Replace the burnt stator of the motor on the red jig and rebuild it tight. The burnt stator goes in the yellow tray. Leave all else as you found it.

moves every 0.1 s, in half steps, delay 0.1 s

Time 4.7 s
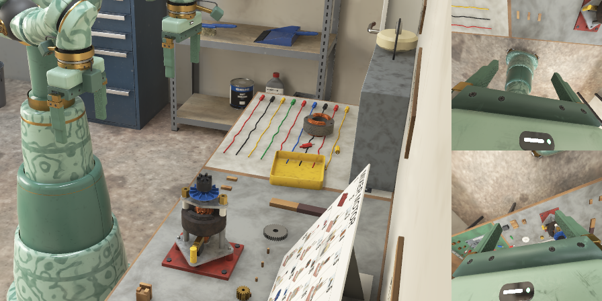C528 R433631511500600500543500590110e393594568 L476631597500600500456500410110e441590659

hold
L502498501
L510494500498502496500e511498508
L522490501494504491500e529496521
R499498502 L533484501492504487500e546492535
L540482506492506484500e564486548
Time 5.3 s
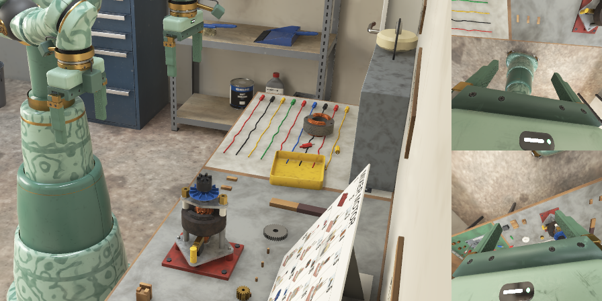C528 R433631511500600500543500590110e393594568 L478630597503600498455500411110e444589661

L541482514490510483500e577478562
L541488529493512485500e584468575
L535496547495512489500e586454586
L527508568498510496500e584444596
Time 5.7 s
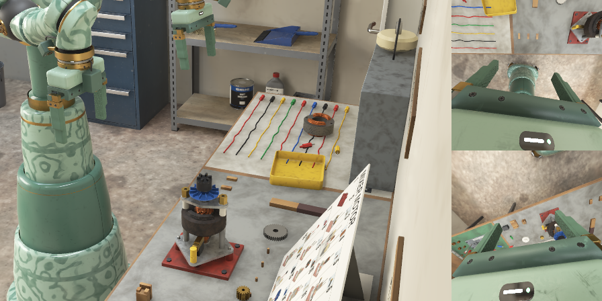C528 R433631511500600500543500590110e393594568 L487627600515599492449500414110e459585674

L520518590502506504500e574434599
L513524610506502509500e563428601
L506524619508496513500e550426599
L498524621508490516500e534432590
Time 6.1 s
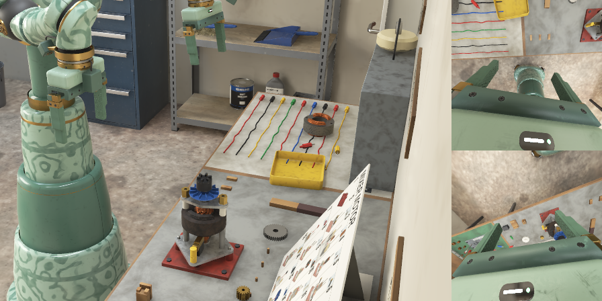C528 R433631511500600500543500590110e393594568 L492631621513599493446502416110e477568699

L491518613507486517500e522438579
L488512597506484516500e513448565
L490508574505486513500e505462548
L493504544504492508500e501478526
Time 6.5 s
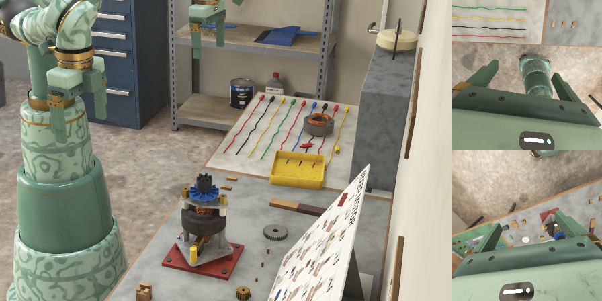C528 R433631511500600500543500590110e393594568 L490635642504600498453500412110e480559712

L496502519e500490510
L498500503
hold
hold
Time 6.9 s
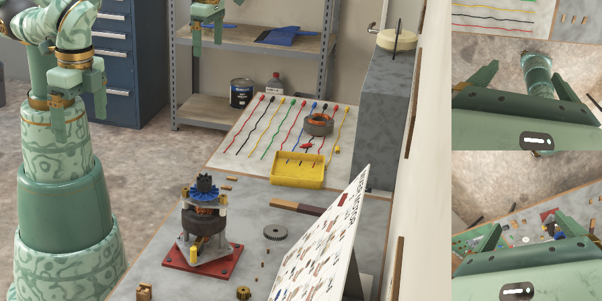C528 R433631511500600500543500590110e393594568 L490635648501600500456500410110e480556715

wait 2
R497500498498498503500
R492502494494494508500
R484502491491488513500e500502500
R479500488489484519500e500502503
